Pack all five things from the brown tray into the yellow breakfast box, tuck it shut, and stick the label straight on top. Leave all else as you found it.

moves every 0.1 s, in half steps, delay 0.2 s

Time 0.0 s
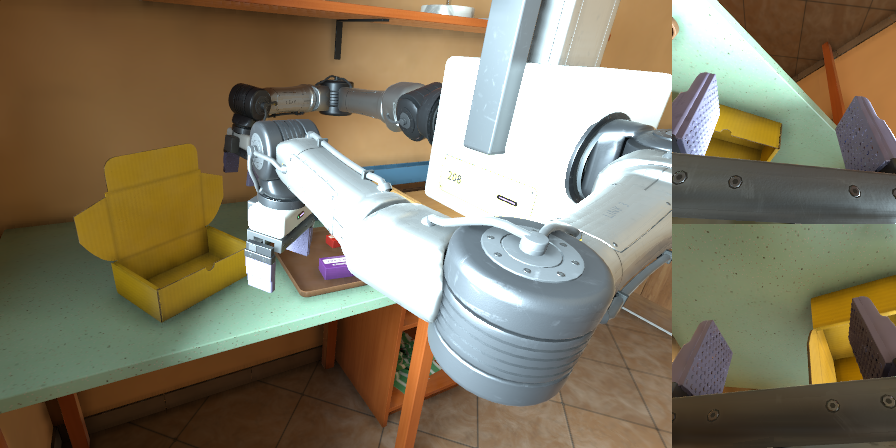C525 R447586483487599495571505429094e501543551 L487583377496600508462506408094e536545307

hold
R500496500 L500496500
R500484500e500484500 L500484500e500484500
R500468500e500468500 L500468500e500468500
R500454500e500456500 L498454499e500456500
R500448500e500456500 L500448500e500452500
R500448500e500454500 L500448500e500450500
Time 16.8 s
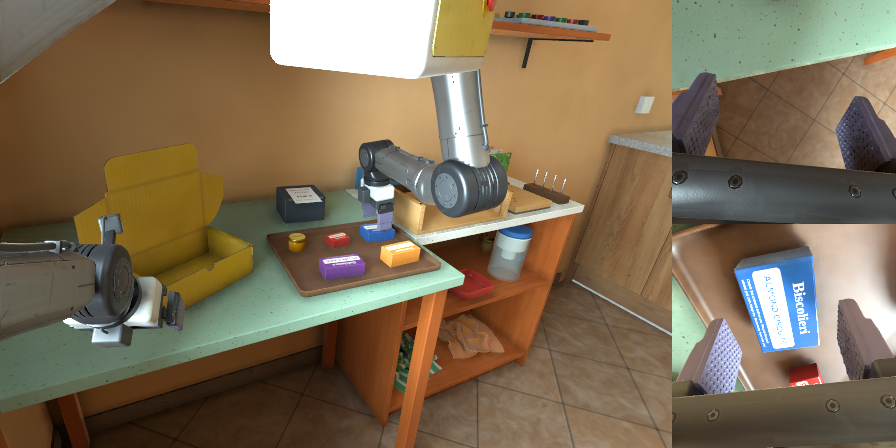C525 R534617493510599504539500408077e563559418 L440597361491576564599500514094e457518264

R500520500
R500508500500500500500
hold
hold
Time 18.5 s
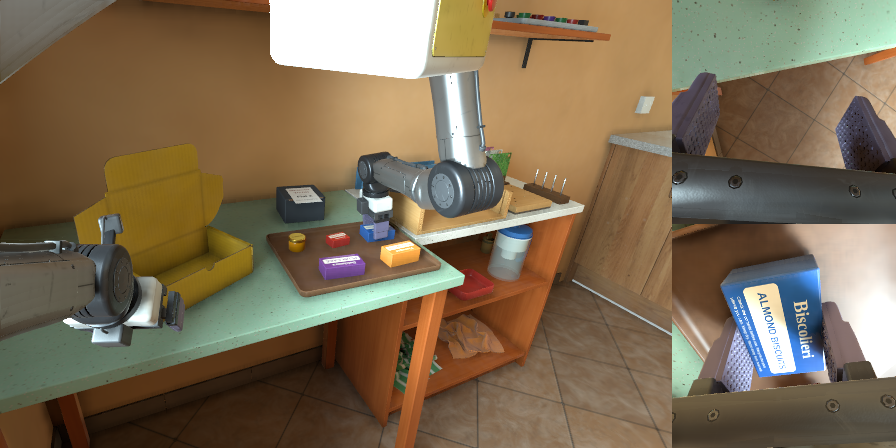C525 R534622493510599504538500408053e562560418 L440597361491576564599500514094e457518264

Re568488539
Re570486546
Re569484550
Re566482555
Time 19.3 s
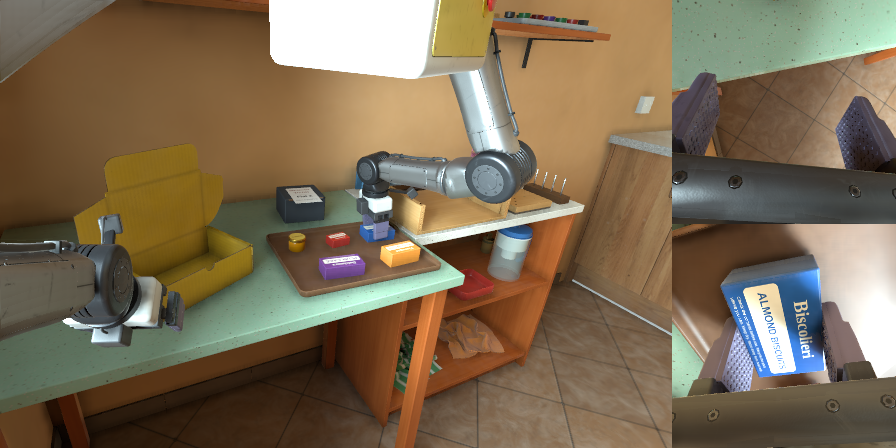C525 R534622493510599504538500408053e586554437 L440597361491576564599500514094e457518264

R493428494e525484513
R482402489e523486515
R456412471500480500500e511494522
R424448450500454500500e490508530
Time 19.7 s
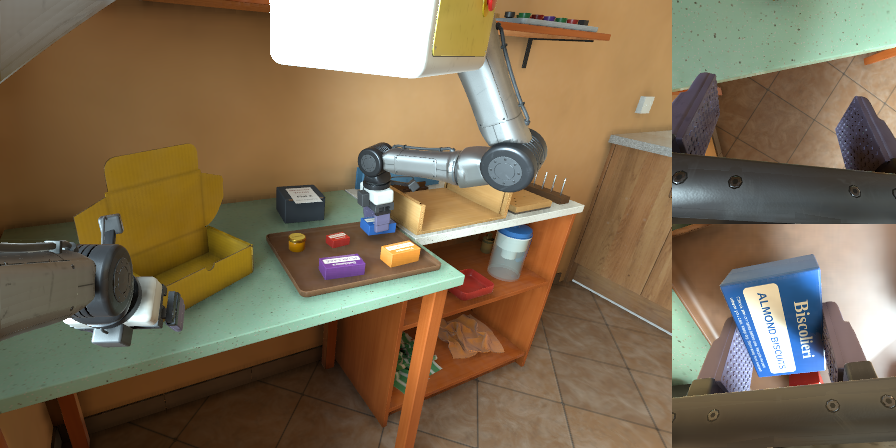C525 R534614493509599504538500408054e591551440 L440598361491576564599500514094e457518264

R396480432500438500500e467522537
R385494427498436499500e448530538
R380500424498436499500e432536535
R380502422500434500500e423538533
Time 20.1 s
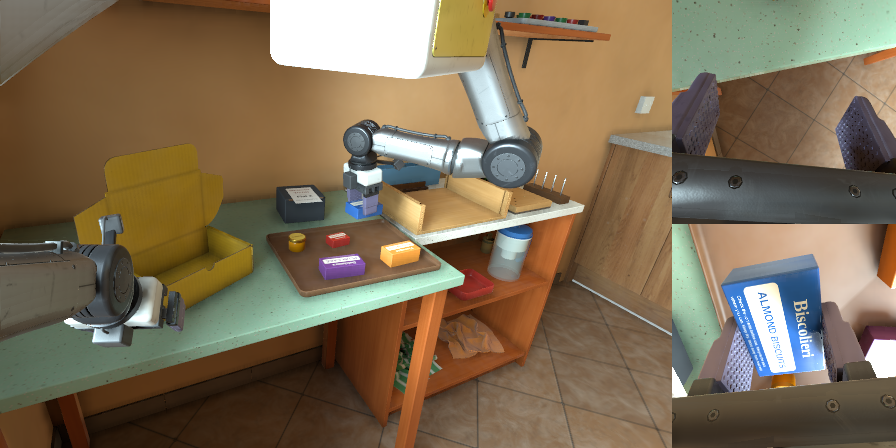C525 R517601482508599507566500425053e587554447 L440597361491576564599500514094e457518264

R381502420499434502500e414538528
R380500422499436502500e404536524
R380500422498436499500e395532519
R378500421498434499500e386526514
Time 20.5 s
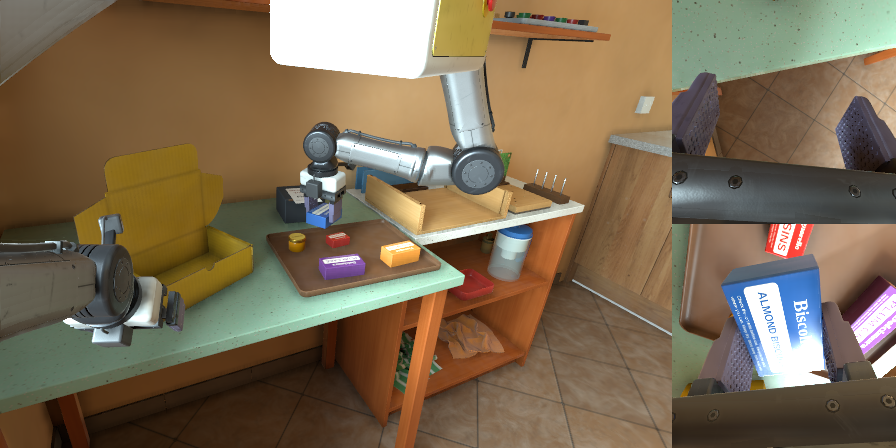C525 R496601468505599510590500457053e575559452 L440598361491576564599500514094e457518264

R379500419498436499500e383520510
R379500419499436502500e381514505
R378500421499436502500e380506500
R378500421498436501500e377498495
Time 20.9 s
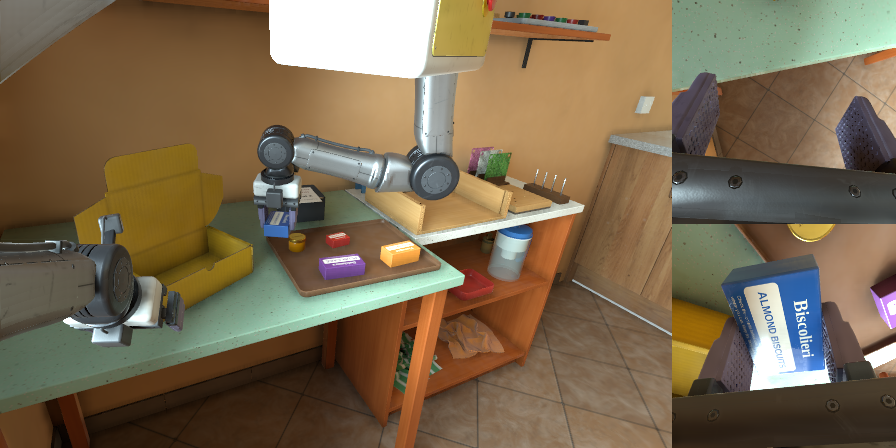C525 R468602449500599511600499507053e546566455 L440598361491576564599500514094e457518264

R377500419498434501500e374490490
R380500417498434499500e373482486
R383500420498438499500
R386500423498440501500
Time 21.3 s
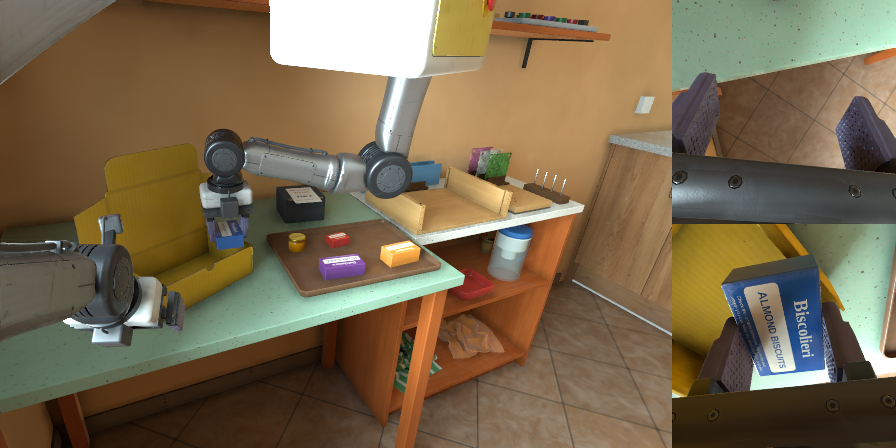C525 R447602435495599510589500546053e526565454 L440598361491576564599500514094e457518264

R405500437498450501500
R432498454499464502500
R462498473499480502500
hold
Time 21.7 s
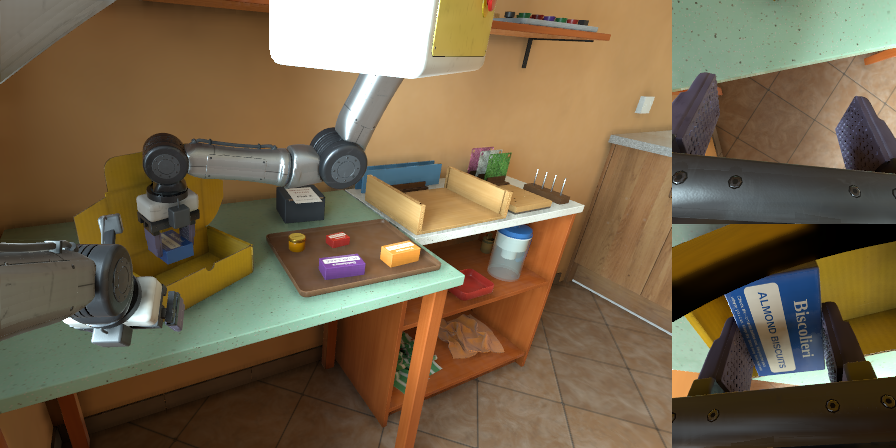C525 R424602419492599507562499578053e503559450 L440597361491576564599500514094e457518264

R499500498498498499500
hold
hold
R498514501
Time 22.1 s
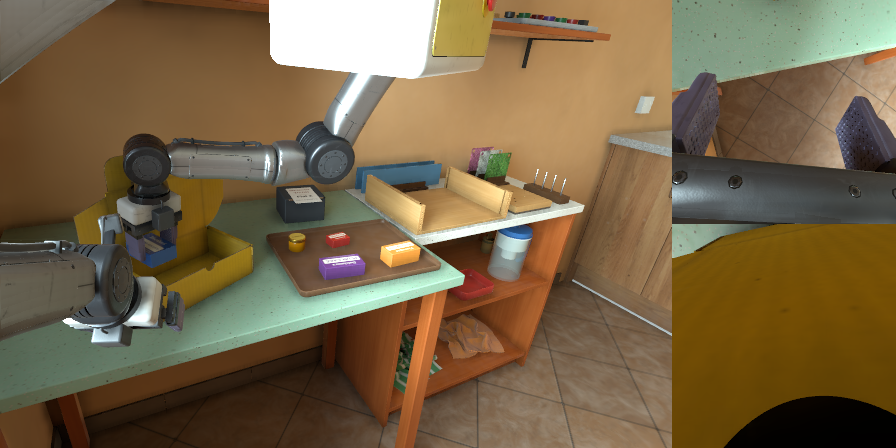C525 R420602416491599506555500584053e498557448 L440597361491576564599500514094e457518264

R497532503
R495548505
R495554505
R495554503
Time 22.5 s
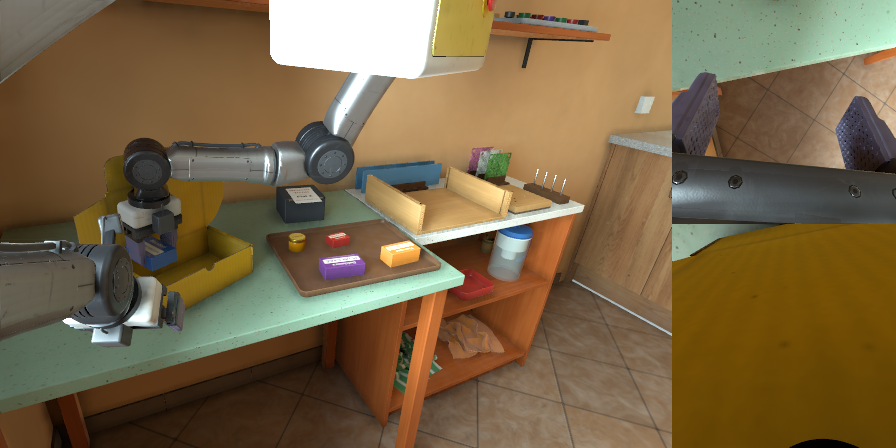C525 R419606416491599506555500584053e498557447 L440597361491576564599500514094e457518264

R498550501
R500544500
R502540501500500500510
R500526500500500500506
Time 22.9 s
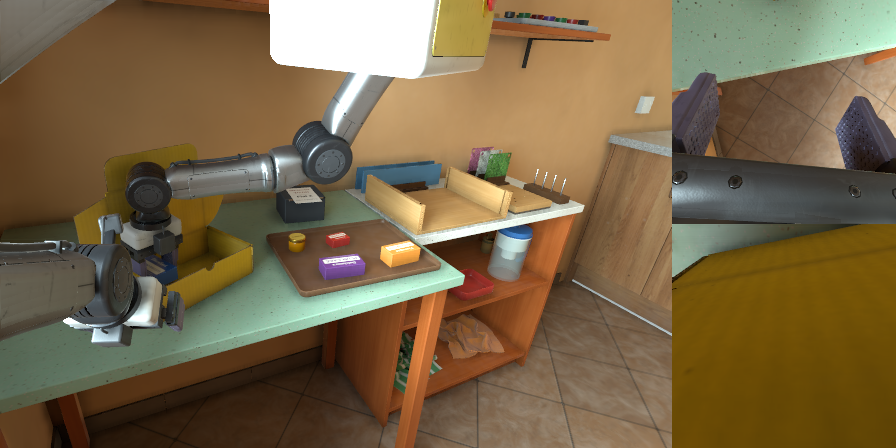C525 R418617417491599506555500584053e497556445 L440597361491576564599500514094e457518264

R500512500
hold
hold
R500500500
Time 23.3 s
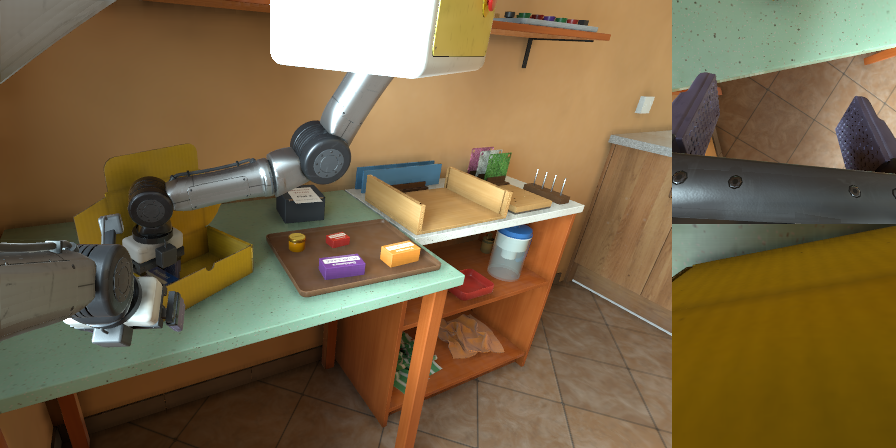C525 R418622417491599506555500584062e496556444 L440597361491576564599500514094e457518264

hold
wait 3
R502476499
R505450497e510506517
R510414494e515506523
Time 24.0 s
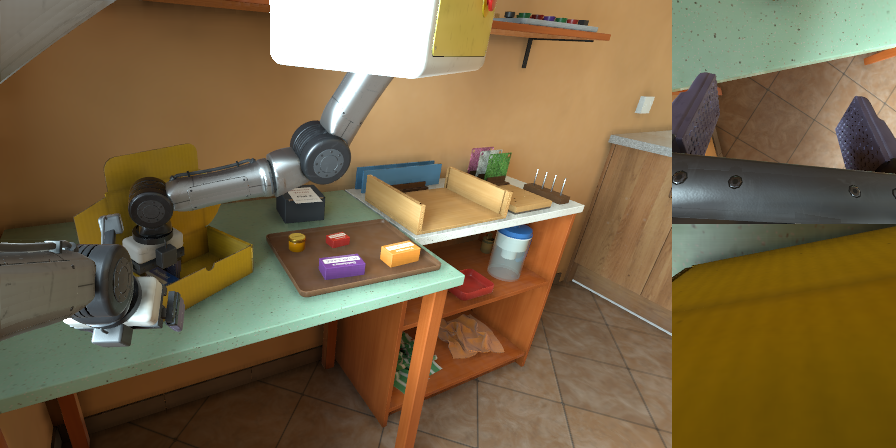C525 R419622417491599506555500584059e496556444 L440597361491576564599500514094e457518264

R521396498500504500509e521508522
R554412508500520500500
R590450527501538498500
R621486541501554498500
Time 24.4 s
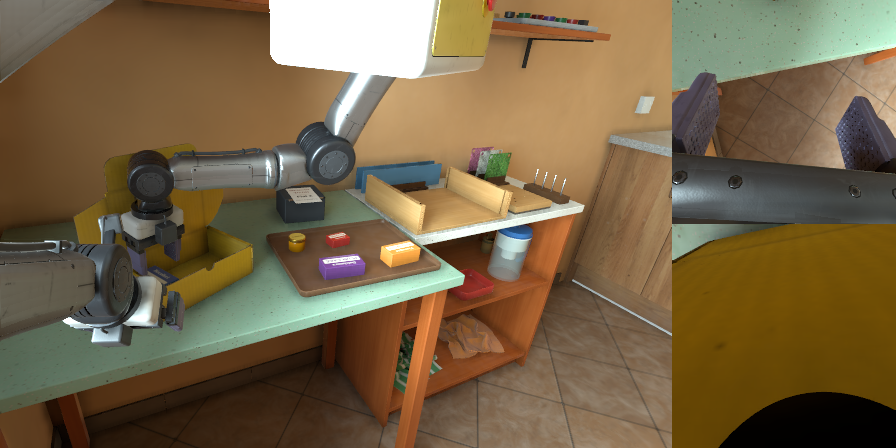C525 R421606416491599506556500583059e499557448 L440597361491576564599500514094e457518264

R631504550501562498500
R637512554500564500500
R637514552500562500500
R637514552501562498500e641506501
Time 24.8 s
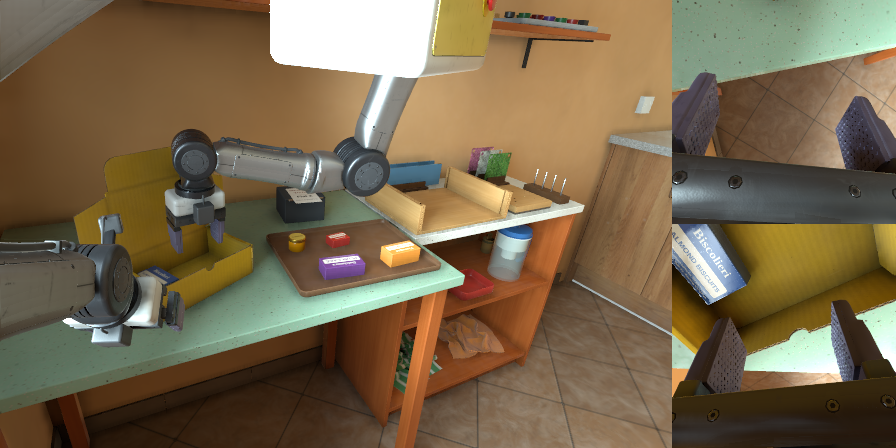C525 R446600425494599508583500555068e528565451 L440597361491576564599500514094e457518264

R637514552501564498500e639494499
R637512552502564499500e641484493
R638512550501564498500e642472487
R636512550501564498500e637462486
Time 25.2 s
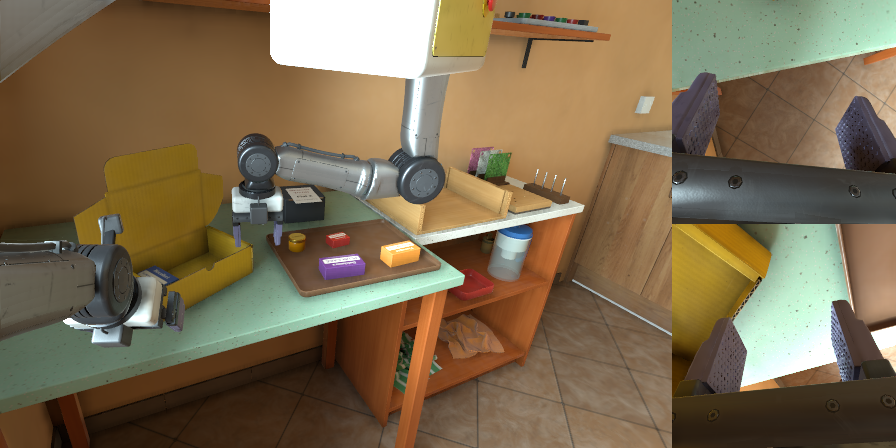C525 R470602434497600509598501520068e549566451 L440597361491576564599500514094e457518264

R635512551500562500500
R635512551502562501500
R636512550502562499500
R634512549501562498500e611426472
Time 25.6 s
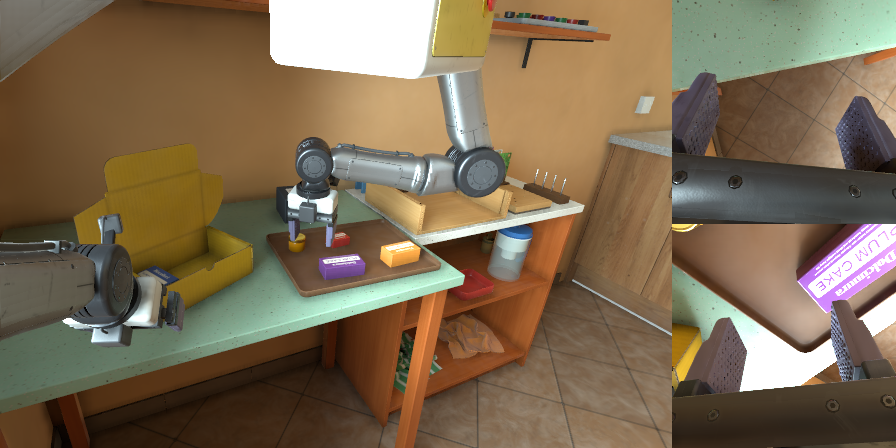C525 R501605446503600509595500470068e585555447 L440597361491576564599500514094e457518264

R631512550501562498500e601422474
R629510550500560500500e589420470
R621510543502556501500e573424468
R597508533502544499500
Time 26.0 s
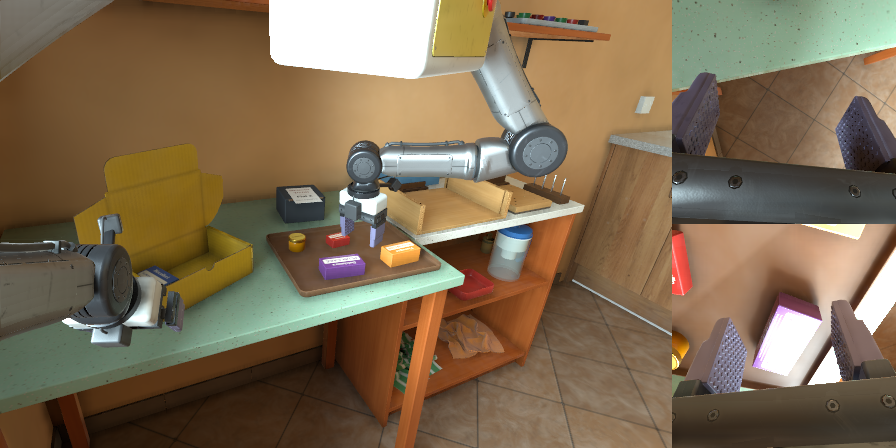C525 R525607456507600507576500435068e601543443 L440597361491576564599500514094e457518264

R564506524501530498500
R530504512500516500500
hold
R502500501
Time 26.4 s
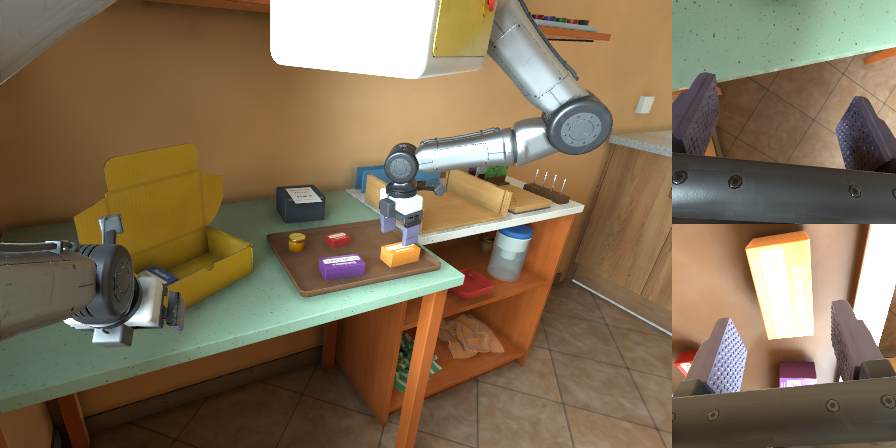C525 R546609463509599505551500414068e613531437 L440597361491576564599500514094e457518264

hold
R500502500
R498512499
R498526499
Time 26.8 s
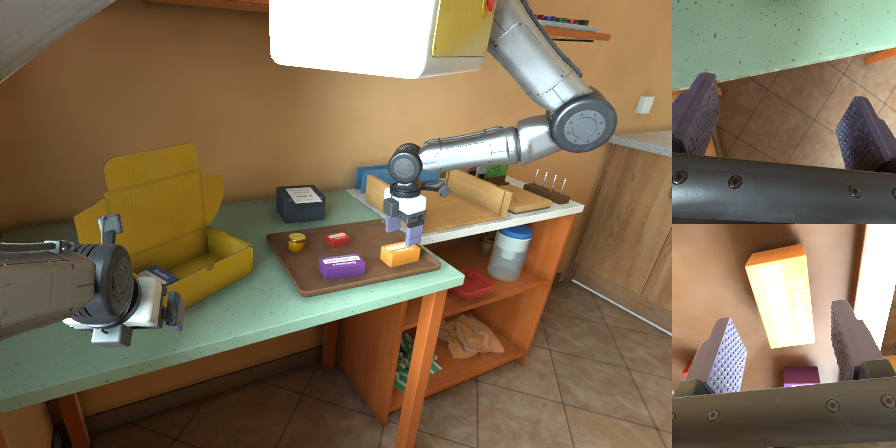C525 R547609464509599505549500413068e614530437 L440597361491576564599500514094e457518264

R498542499
R499548498e484520504
R499546498
R498536499500500500472
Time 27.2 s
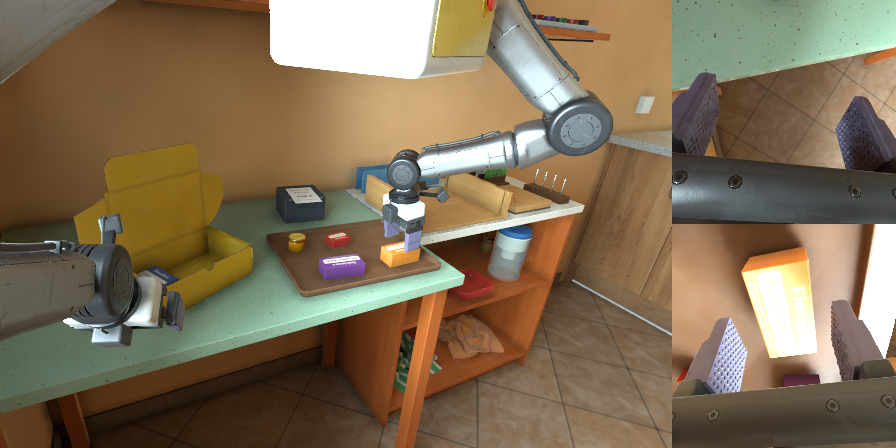C525 R547615464509599505549500413068e611533437 L440597361491576564599500514094e457518264

R498520499
hold
hold
hold
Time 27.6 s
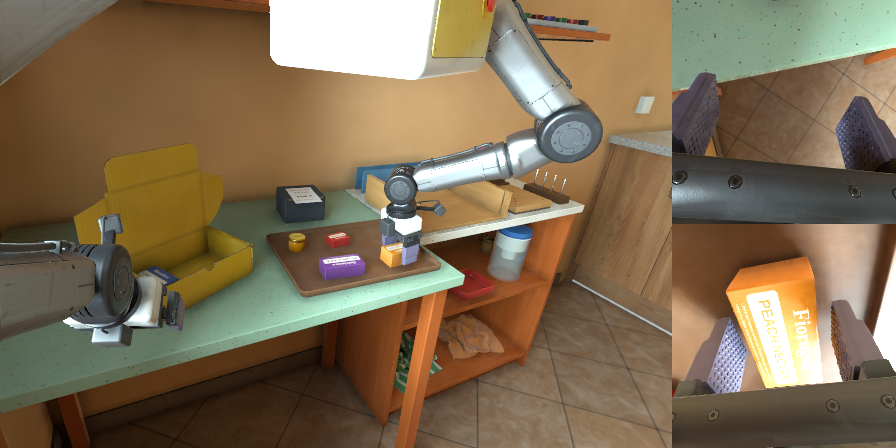C525 R546622463509599505549500413068e609535437 L440597361491576564599500514094e457518264

hold
hold
hold
hold
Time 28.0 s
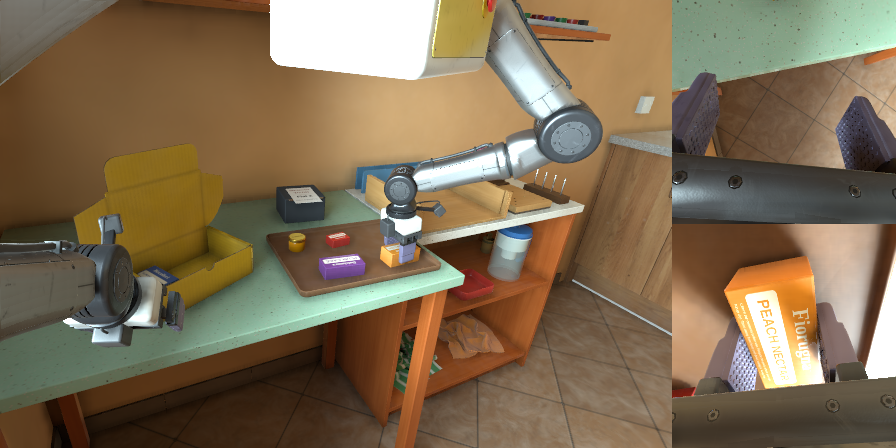C525 R546621463509599505549500413046e609535437 L440597361491576564599500514094e457518264

R500500500500500500491
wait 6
R500480500
R500456500
R494424500e520474501
R482406497500496500500e518476509
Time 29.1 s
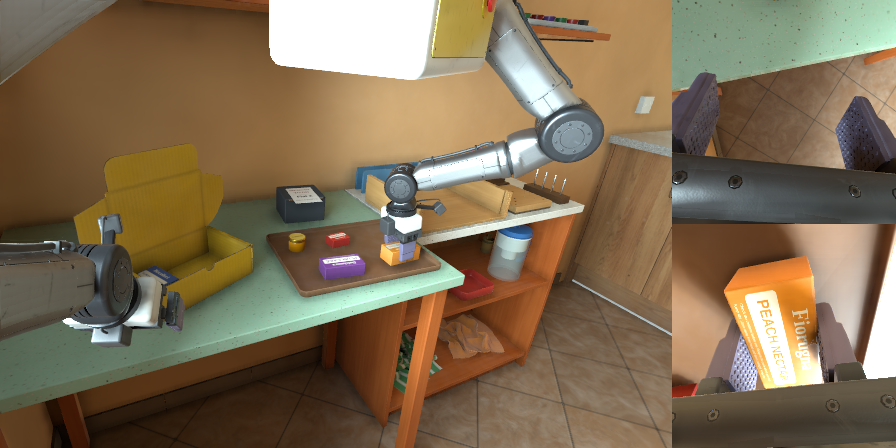C525 R546619463509599505549500413046e610535436 L440597361491576564599500514094e457518264

R451420491500476500500e500502529
R421450485500452500500
R391478483500438500500
R375494478500432500500
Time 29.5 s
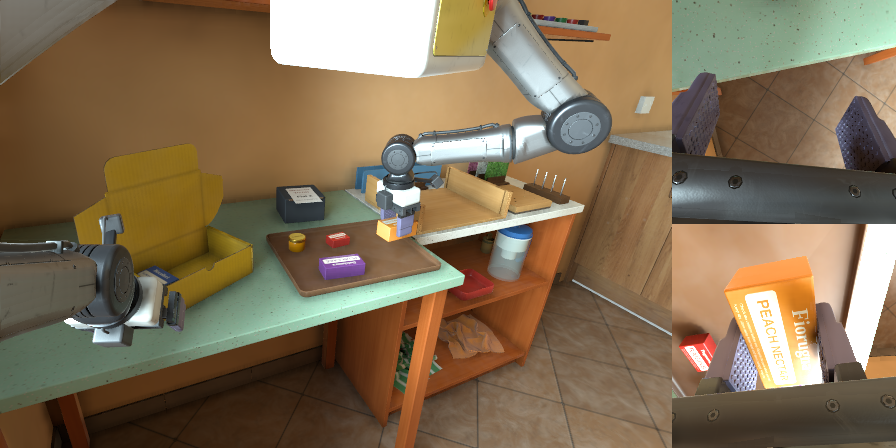C525 R540603462508599506559500419046e612531439 L440598361491576564599500514094e457518264

R368500476500430500500e399586566
R368500476500430500500e389578563
R368500476498430499500e381570557
R370502475498430499500e377558549
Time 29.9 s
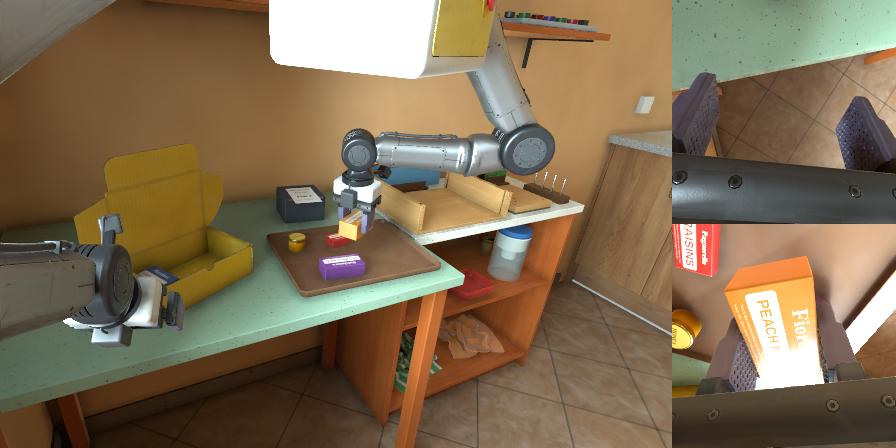C525 R515601457505599510590500456046e597547451 L440598361491576564599500514094e457518264

R368502474498430499500e372550544
R368500474499430502500e369538539
R368500476499430502500e368528536
R370500475498430499500e367518532
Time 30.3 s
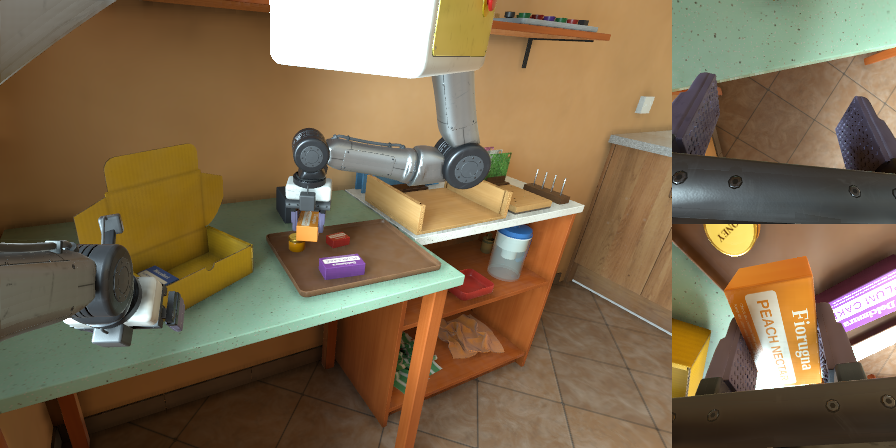C525 R484602451499599511599500511046e564561463 L440598361491576564599500514094e457518264

R368500474498432499500e366508526
R370500475498432501500e368498522
R374500474499434502500
R386500477499438502500
